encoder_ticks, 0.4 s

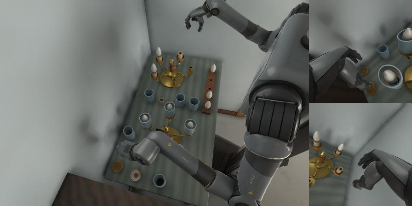R joints 4 34 3 122 29 -86 16, 531 -352 331, 0 -1 -100, 100 0 0, 50, tips 17 13 123, 27 80 124, 6 80 125, -13 41 67. L joints -20 29 9 122 24 -67 15, 442 428 217, 1 -1 -100, -98 -19 0, 76, tips 17 0 123, 28 -92 125, 6 -93 125, -13 -40 67. Torso joints 850. Base. Camera 177 521 1018, 34 -39 -86, -84 -54 -8
2092,2440,2084,3435,2379,1072,2228,50,17,13,123,27,80,124,6,80,125,-13,41,67,1825,2381,2151,3433,2321,1289,2216,76,17,0,123,28,-92,125,6,-93,125,-13,-40,67,850,0,0,2048

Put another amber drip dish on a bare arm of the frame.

2092,2440,2083,3434,2379,1072,2228,50,17,13,123,27,80,124,6,80,125,-13,41,67,1824,2318,2154,3235,2245,1459,2225,76,17,-1,123,28,-93,125,6,-93,125,-13,-40,67,850,0,0,2048
